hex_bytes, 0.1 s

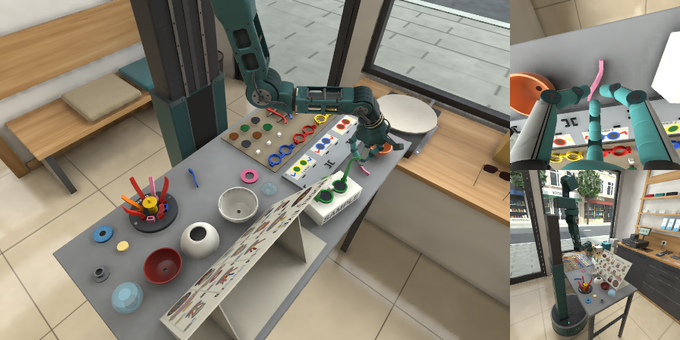R 358 721 684, 0 100 0, -99 0 -14, 18, tips 0 -17 152, 15 9 153, -15 9 152. Base. Camera 759, 1 75 66, 100 -1 0

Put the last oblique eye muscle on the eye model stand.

8077FF82D8007FF7D5E15800800800800800800800800800800800800
